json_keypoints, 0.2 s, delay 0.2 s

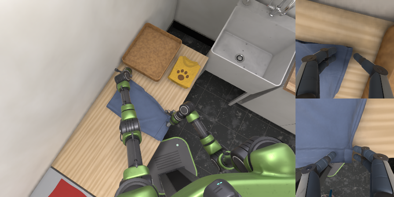R 367 -57 33, 18 16 -97, 68 -74 0, 42, tips 0 -30 146, 12 29 147, -12 29 146. L 748 159 33, 13 12 -98, 75 -66 1, 42, tips 0 31 146, 12 -29 147, -12 -29 146. Base. Camera 239 137 1373, 23 -6 -97, -29 -96 0
{"right": {"points": [345.0, -77.1, 149.4, 345.8, -34.5, 32.9, 388.1, -80.4, 33.1], "thumb": [0.0, -30.5, 145.5], "index": [11.5, 29.0, 146.5], "middle": [-11.5, 29.0, 146.5]}, "left": {"points": [732.3, 144.2, 151.3, 771.0, 138.5, 33.7, 724.3, 179.8, 32.8], "thumb": [0.0, 30.7, 145.9], "index": [11.5, -28.6, 146.7], "middle": [-11.5, -28.8, 146.4]}, "base": [0.0, 0.0, 0.000]}

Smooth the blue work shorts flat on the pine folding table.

{"right": {"points": [350.7, -82.6, 154.9, 351.6, -40.1, 38.4, 393.8, -85.9, 38.7], "thumb": [0.0, -30.4, 145.6], "index": [11.5, 28.8, 146.6], "middle": [-11.5, 29.1, 146.4]}, "left": {"points": [737.7, 138.2, 157.1, 776.1, 132.6, 39.5, 729.8, 173.6, 38.6], "thumb": [0.0, 30.2, 146.0], "index": [11.5, -29.5, 146.5], "middle": [-11.5, -29.1, 146.3]}}
